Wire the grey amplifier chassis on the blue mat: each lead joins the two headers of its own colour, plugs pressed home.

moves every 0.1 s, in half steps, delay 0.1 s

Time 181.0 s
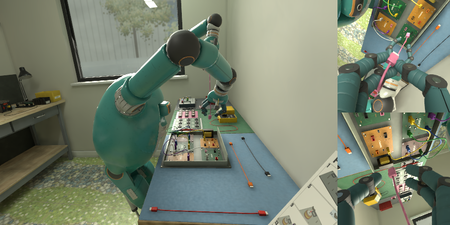C516 R553570470486582556405473515036t500473646i512526647m488526647e515493387 L555513491478593470591531528000t500509645i512485648m488499644e533478572

R500500509501498502500t500505500i500495500m500495500
R505500520502496503500
R510504529503494505500t500505500i500495500m500495500
R509508532503494505500t500501500i500499500m500499500
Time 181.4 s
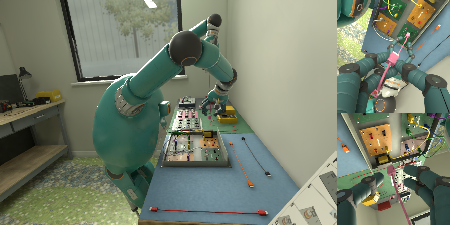C516 R554570473483581556405471513028t500477646i512522647m488522647e516494388 L555513491478593470591531528000t500509645i512485648m488499644e533477572

R506512527503496505500t500505499i500497499m500497499
R501516518t500502500i500498500m500498500
R499518510t500504499i500497499m500497499
R499516503t500508497i500494498m500494498
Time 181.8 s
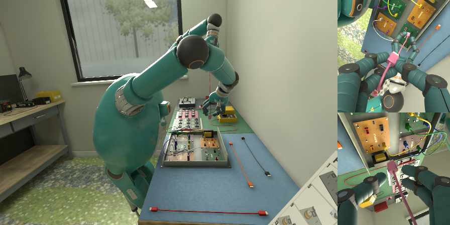C516 R555573478479580557406468510022t500480645i512520646m488520646e522496393 L555513491478593470591531528000t500509645i512485648m488499644e533477572

R498510501t500499500i500500501m500500501
Ri500501501m500501501
R500500500
Rt500502501i500497500m500497500
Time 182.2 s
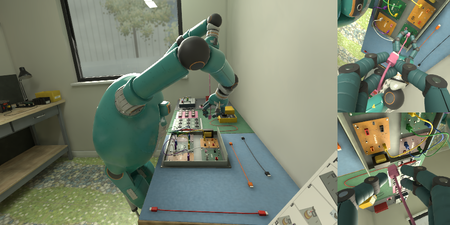C516 R555575478479580557406468510020t500481645i512518646m488518646e523497393 L555513491478593470591531528000t500509645i512485648m488499644e533477572

Ri500495500m500495500
Rt500504500
Rt500505500i500495500m500495500
Rt500505500i500495500m500495500
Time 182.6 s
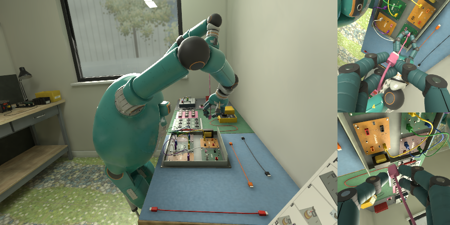C516 R555575478480580557406468510013t500484645i512514646m488514647e523497393 L555513491478593470591531528000t500509645i512485648m488499644e533477572

Ri500495500m500495500
Rt500499500i500500499m500495500
Rm500495500
Ri500500499m500495500
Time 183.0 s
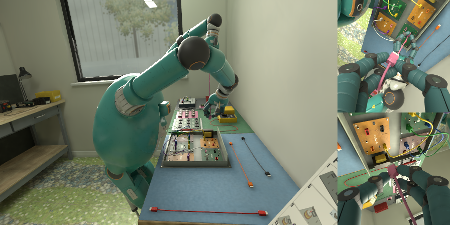C516 R555575478480580557406468510008t500485646i512513647m488509647e523497393 L555513491478593470591531528000t500509645i512485648m488499644e533477572

Rt500504498i500497499m500499499
Rt500509497i500493499m500497498
Rt500513495i500490497m500495496
Ri500489496m500494497
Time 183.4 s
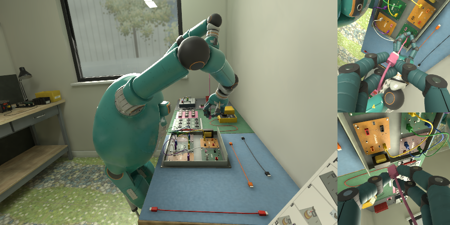C516 R555574478480580557406468510004t500488645i512513647m488505645e523497393 L555513491478593470591531528000t500509645i512485648m488499644e533477572

Ri500488495
Rt500508497i500487495
hold
hold
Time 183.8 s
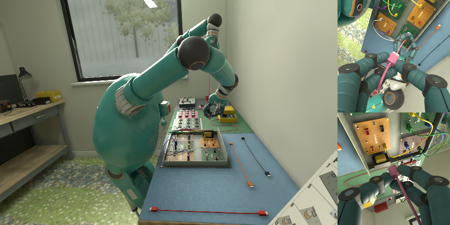C516 R555574478480580557406468510000t500489644i512513647m488501643e523497393 L555513491478593470591531528000t500509645i512485648m488499644e533477572

R485506495497490499500t500516492i500481491m500493497 L500520509499510498500t500482491i500521491m500508496
R471514489494478501500t500526485i500473486m500486492 L499540519498520497500t500472483i500529486m500516491
R463518487492470502500t500528482i500470484m500484490 L500556528499528494500t500470480i500531484m500517490
R457516485489466501500 L498568533497538490500
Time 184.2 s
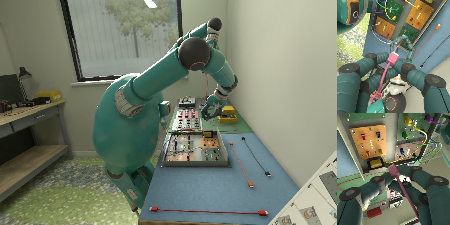C516 R550576476473581552405468501000t500491644i512513647m488497642e523498393 L555519494477593471594529519000t500507644i512485648m488502642e534480575

R454518484488458500500t500528481i500471485m500488492e510492522 L496578534494548490500i500532484
R452520484486452499500t500528482m500488493 L495584532493556488500
R451522482483448498500 L496588530490560487500i500533483
R449522483485444497500 L496588525488562486500
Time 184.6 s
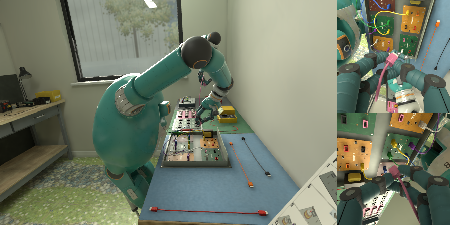C516 R540581472459585532409467474000t500492643i512514647m488496641e526497397 L554536501476594476596520481000t500506643i512484648m488503642e537487582

R450528485484442495500 L495588519486562487500e515540522
R450532485485444495500 L495588515485562490500
R455540486487446494500e519494554 L494588510484562493500
R461546488488448491500e519496558 L494590506483564494500
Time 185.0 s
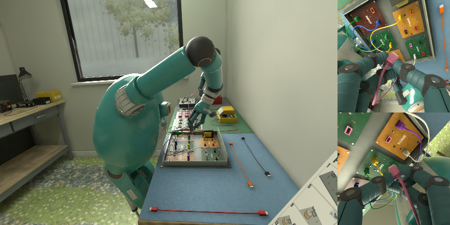C516 R529587468454589504427465442000t500493643i512514647m488496641e530496406 L553556505473594478578508438000t500506643i512484648m488503642e541497587

R467554491488454491500 L491592500484560495500
R475558493492460493500 L491590496485554497500
R486554496495476496500 L493578492485546497500
R495550498 L492572491488538500500e522538485
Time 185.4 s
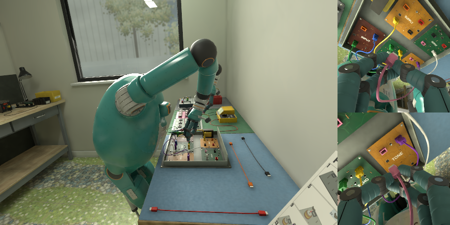C516 R523599466462591483448463423000t500493643i512514647m488496641e534498418 L551576505467592480545497411000t500506643i512484648m488503642e547509587

R497540499499498498500 L494558490493528499500
R500530500 L495544491496518500500
R500516500 L498524497497508499500
L500508500
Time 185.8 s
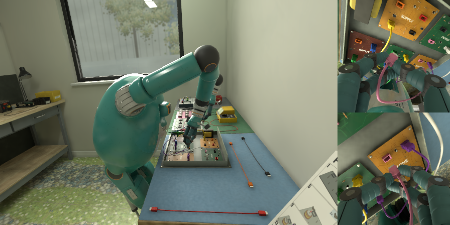C516 R522607465463591481449463422000t500493643i512514647m488496641e538502422 L550587503463591482527492404000t500506643i512484648m488503642e551516584

hold
L500500500500500500500
R500502500 L500500500
R500508500496502500500
R500516500490502499500
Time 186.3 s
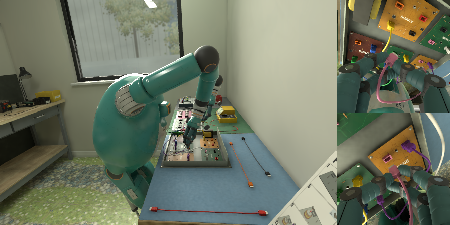C516 R522607466463591481449463422000t500493643i512514647m488496641e538503422 L550588503464591482527492404000t500506643i512484648m488503642e551517584

R501520502490500499500
R501520502493500499500
R502516499
R501512497
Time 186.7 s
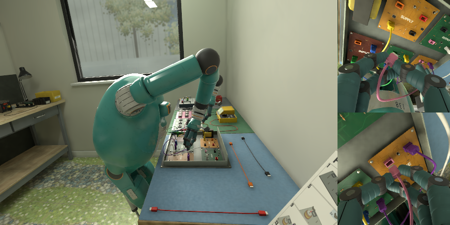C516 R522611466463590476448459425000t500493643i512514647m488496641e540505427 L550588503464591482527492404000t500506643i512484648m488503642e551517584

R500512500
R500512500
R500512500
R500516500
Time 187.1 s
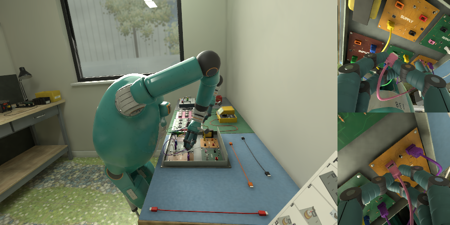C516 R522613465463590475448458426000t500493643i512515647m488496641e540507428 L550588503464591482527492404000t500506643i512484648m488503642e551517584

R499520498
R499522498
R499526498
R498528497t500522486
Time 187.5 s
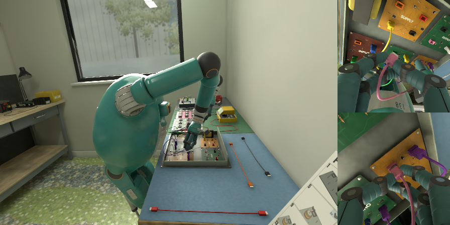C516 R522615465463590475448458426000t500497641i512518648m488496641e541508429 L550588503464591482527492404000t500506643i512484648m488503642e551517584

R498522497
hold
hold
R496512493
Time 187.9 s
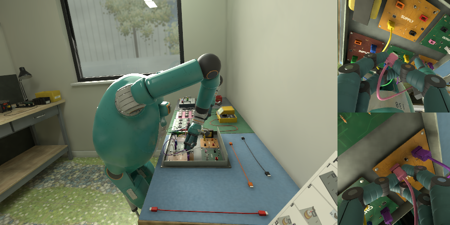C516 R523617466464590475448458426000t500499639i512520648m488496641e541510430 L550588504464591482527492404000t500506643i512484648m488503642e551517584

R496506493
R495502496
R495498496t500519488i500468486e497490502
R495498496t500512493i500473488m500496497e497492502
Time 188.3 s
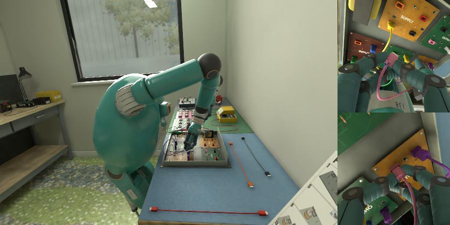C516 R523616466464590475448458426000t500498640i512519648m488496641e541509429 L550588503464591482527492404000t500506643i512484648m488503642e551517584

R496496498t500497501i500487495m500510503
R496496498t500485505i500498498m500521506
R496492498t500484505i500499498m500520506
R498484501t500483505
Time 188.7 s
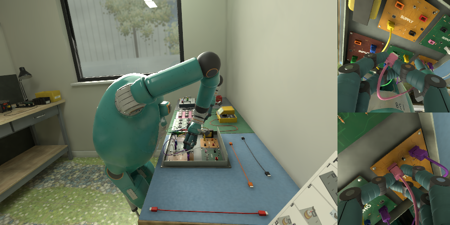C516 R522615465463590475448458426004t500490643i512518648m488506644e541508429 L550588503464591482527492404000t500506643i512484648m488503642e551517584

R505474502t500491502m500508502
R525464495t500498500i500500499m500504500
R544456484500502500500m500502500 L500500496
R557444467502514496500 L496504477506500499500
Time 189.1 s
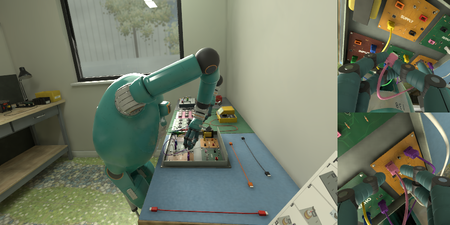C516 R526609464464590476447459426021t500479646i512518646m488518647e539505427 L550588503464591482527492404000t500506643i512484648m488503642e551517584

R562434451506526490500t500501500 L495506455512500498500
R565438428507536484500t500501500 L492508433523500496500
R570450412506544483500 L489510416532500496500
R573468401505552481500e443482408 L488512401538500494500
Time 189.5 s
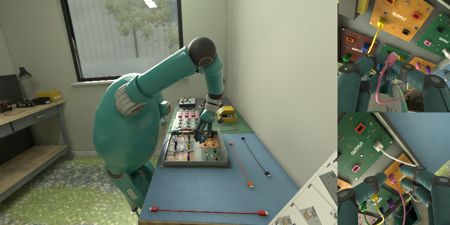C516 R540596452468594487429467438020t500480646i512518646m488518647e532497410 L548589493466594494526503404000t500506643i512484648m488503642e555516571

R572484397505554476500e442492414 L486518395544500493500
R572496397502554476500e447516411 L486532402542500492500
R572500397500554475500e452538412 L488544417533502493500
R571518398496554477500 L491558448521502497500
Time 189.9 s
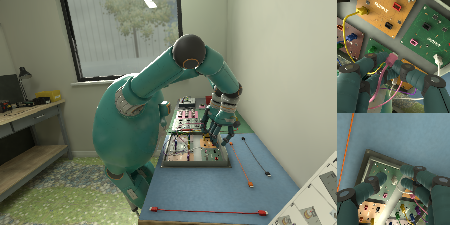C516 R556593430482598501406483471020t500481646i512518646m488518647e519496389 L546594472470593523527531409000t500506643i512484648m488503642e556516533

R567534404495550480500e480538456 L497560474512500498500
R560546420495542482500e491540468 L500548491
R548560434495532487500 L499536498
R534562451497518490500 L500518500
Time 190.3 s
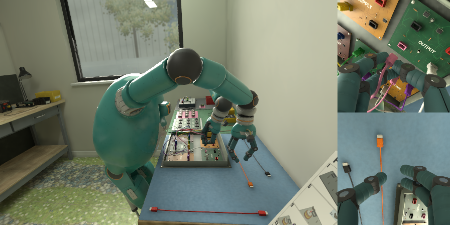C516 R569601410496600502400496506020t500481646i512518646m488518647e514505378 L545606467471591531527539412000t500506643i512484648m488503642e553525518

R526558465497508495500
R518548476 L500500500
R511536487
R506518494
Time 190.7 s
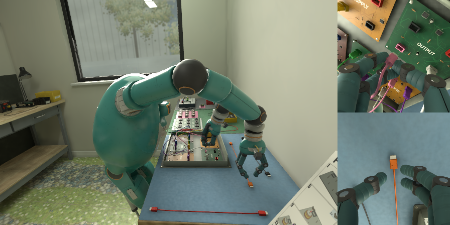C516 R574613403499600500401499512020t500481646i512518646m488518647e517512378 L545607467471591530528538412000t500506643i512484648m488503642e553527517

R502506499
hold
hold
R500500500 L502508499506500499500
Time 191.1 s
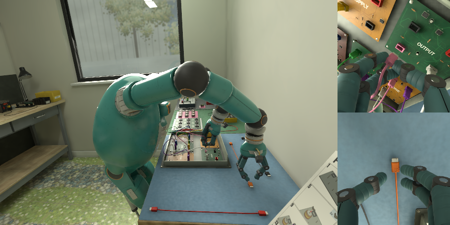C516 R575614402499600500401499512020t500481646i512518646m488518647e518514378 L545607467471591530528538412000t500506643i512484648m488503642e553527517

L502514496512500498500
L502516495512500498500
L501516497510500497500
L500514500506500499500
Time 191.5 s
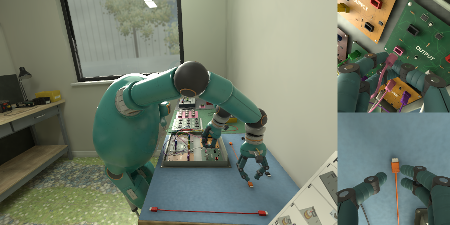C516 R575614402500600500401500512020t500481646i512518646m488518647e518514378 L546610466472589537528544415000t500506643i512484648m488503642e551529513

L500514500
L502512499
L500512500
L500512500
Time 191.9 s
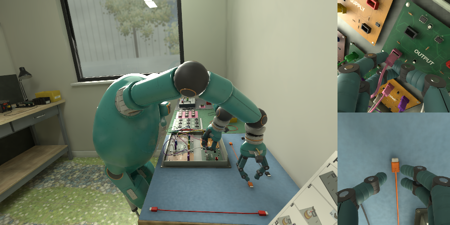C516 R575614402500600500401500512020t500481646i512518646m488518647e518514378 L546612466472588539528546416000t500506643i512484648m488503642e550532511

L501516502
L501518502
L498522501
L498526501
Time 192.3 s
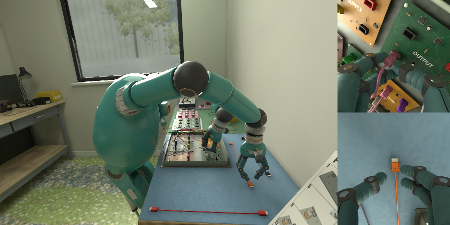C516 R575614402500600500401500512020t500481646i512518646m488518647e518514378 L546614466473588539529546416000t500504642i512483649m488503642e550533510

L499530503t500476484
hold
hold
L498518505
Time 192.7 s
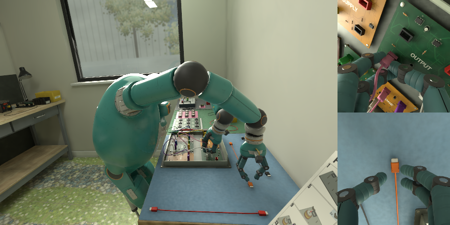C516 R575614402500600500401500512020t500481646i512518646m488518647e518514378 L546616466473588539529546416000t500501640i512480649m488503641e550534510

R502500499 Lt500481488i500536483m500512493
R499510498 L498510505t500486493i500531487m500508496
R497520495 L498502505t500488494i500529488m500506497
R497524495502500499500 L498500504t500494497i500523491m500500499
R499522498 L499500503t500506502i500511495m500489503
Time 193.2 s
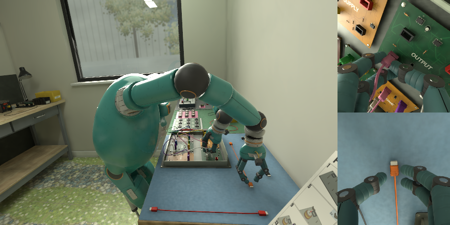C516 R574617402500600500401500512020t500481646i512518646m488518647e518515378 L546615466473588539528546416000t500502641i512481649m488503642e550534510

R500518500 L499498503t500515504i500502497m500481504
R500514500t500505500i500497501m500495500 L498494501t500517505m500480505
R500510500i500496501m500494500 L500484500t500516504m500483504
Rt500505500i500496500 L503474498t500508501i500501498m500492501
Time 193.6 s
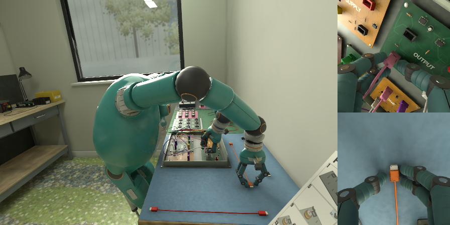C516 R574621401500600501401500512017t500483646i512517647m488516647e519517377 L546614466473588539528546416016t500516645i512481647m488486646e550533511

Rt500505500i500494500m500494500 L523464496t500506500i500496499m500493500
Rt500501500i500494500m500499500 L545456498m500496500
Ri500494499m500499499 L547450498i500495501
Rt500504498i500497498m500496498 L538448499m500499500
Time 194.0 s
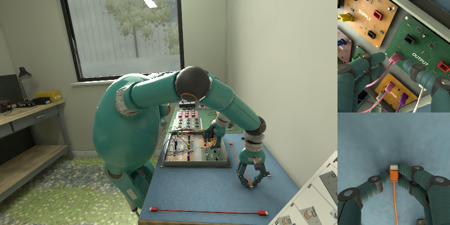C516 R574620401500600501401500512012t500485646i512515648m488514648e519517378 L552606466473588539529546416028t500524646i512479646m488478647e550530511

Rt500509496i500494497m500492497 L522466499
Rt500513495i500492497m500489497
Rt500514495i500491497m500489496
Rt500513495m500489496
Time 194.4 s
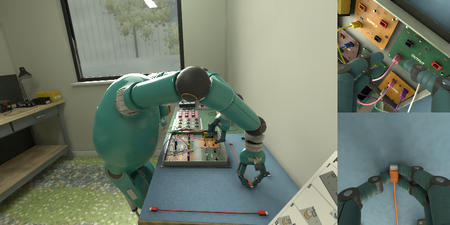C516 R574621401500600501401500512009t500487645i512514646m488513647e519517378 L556600466473588539528546416030t500524646i512477647m488477647e550527511

Ri500491497
hold
R500498500 L499492507500496500500t500506500i500494500m500494500e501484511
R501488502 L498480522497490499500
R501472511502500499500 L498470533496478500500
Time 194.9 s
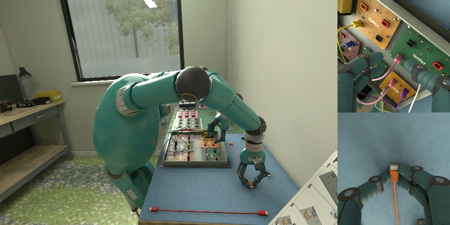C516 R574620401500600501401500512009t500487645i512514647m488513647e519517378 L555599467472588538530546416035t500527646i512475647m488475647e550526512

R501456527506500499500 L497468539491462500500
R504438548511500499500e490468503 L499468539488448500500
R509422568517500497500 L499468539487440498500
R509410585522500499500 L498468540487434498500
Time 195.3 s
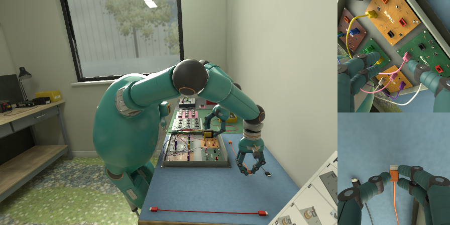C516 R575609409502600507401501512009t500487645i512514647m488513647e517513378 L555592475463591521556540427042t500530646i512471647m488471647e555518528

R510402595524500498500 L495466540486430496500
R512400601524500498500 L495468540485428495500e489452614
R513398603527500499500 L495470540486430492500
R513398603527500499500 L495470540490432490500
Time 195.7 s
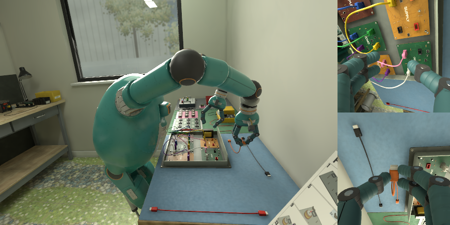C516 R578588431504597524401501512009t500487645i512514647m488513647e516506379 L554585483464593491587530461042t500530646i512471647m488471647e556508553

R513400603527500499500e509476525 L493470541491434489500
R513398603526498497500e511470531 L494468538494440490500
R511398604526498497500 L493470536495448491500
R510398595524500498500 L495472535496462493500
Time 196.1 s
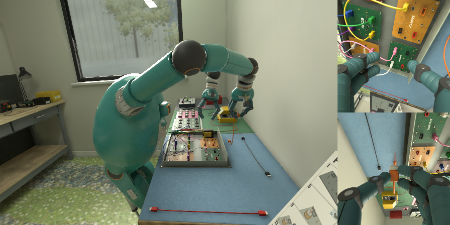C516 R581565454506590543401500512009t500487645i512514647m488513647e518500385 L553578491481594471598521504042t500530646i512471647m488471647e547497573

R507400581521500497500 L495472535498478497500
R495400560513500499500 L497478527502490499500
R481398536503500501500 L498488513
R466398513494502501500 L501496502500500500500
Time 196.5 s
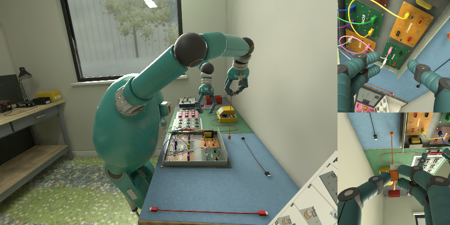C516 R581542471506584553401500512009t500487645i512514647m488513647e520495392 L552572497488594467596518519042t500530646i512471647m488471647e540492583

R451400495485502502500e464442518
R445400488479502503500e459440521 L500502500
R441402485476502502500e461444524
R441412485477502504500
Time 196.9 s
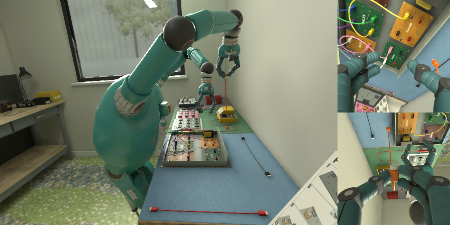C516 R571520470506590543401500514009t500487645i512514647m488513647e513483396 L552572497488594467596519519042t500530646i512471647m488471647e540492584

R444422486479502503500e479468519
R445438485479502503500e487480514 L501500497
R448456486480502505500e492488509 L502500492
R452474488481502504500e491488508 L501500486
